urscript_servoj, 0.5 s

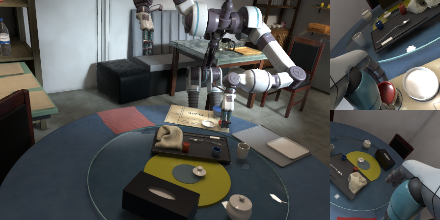R joints 26 147 -34 119 -16 16 149, 529 -560 443, 0 0 -100, 100 0 0, 119, tips 21 -14 152, 30 130 154, 6 130 155. L joints 77 27 -87 115 20 -82 77, 587 -87 40, 0 0 -100, -98 20 0, 53, tips 21 -19 153, 30 -93 155, 6 -93 155. Torso joints 484. Base. Camera 1977 -734 794, -88 19 -43, 16 98 9
servoj([0.4612, 2.5583, -0.5982, 2.0771, -0.2715, 0.2807, 2.5955]) # right
rq_move(0) # right
set_thumb([0.021, -0.014, 0.152]) # right
set_index([0.030, 0.130, 0.154]) # right
set_middle([0.006, 0.130, 0.155]) # right
servoj([1.3461, 0.4702, -1.5173, 2.0008, 0.3459, -1.4247, 1.3468]) # left
rq_move(141) # left
set_thumb([0.021, -0.019, 0.153]) # left
set_index([0.030, -0.093, 0.155]) # left
set_middle([0.006, -0.093, 0.155]) # left
set_torso([0.484])
set_base([0.000, 0.000, 0.0000])

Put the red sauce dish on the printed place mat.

servoj([1.3394, 0.4699, -1.5203, 2.0008, 0.3370, -1.4234, 1.3505]) # left
rq_move(172) # left
set_thumb([0.022, -0.035, 0.151]) # left
set_index([0.030, -0.084, 0.154]) # left
set_middle([0.006, -0.088, 0.153]) # left
set_base([0.000, 0.000, -0.0001])
